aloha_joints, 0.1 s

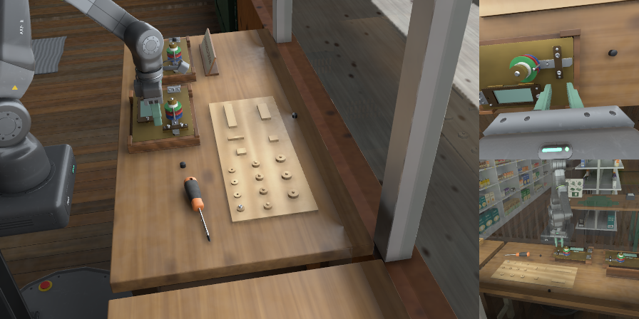R joints -27 29 110 1 41 26, 414 110 71, 0 1 -100, 0 -100 -1, 30. Torso joints 503. Base. Camera 480 -1080 815, 10 79 -61, 99 -16 -4
[-0.469, 0.503, 1.915, 0.018, 0.716, 0.461, 0.28, 0.503, 0.000, 0.000, 0.000]

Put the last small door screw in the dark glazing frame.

[-0.330, 0.522, 1.872, 0.005, 0.747, 0.331, 0.32, 0.503, 0.000, 0.000, 0.000]
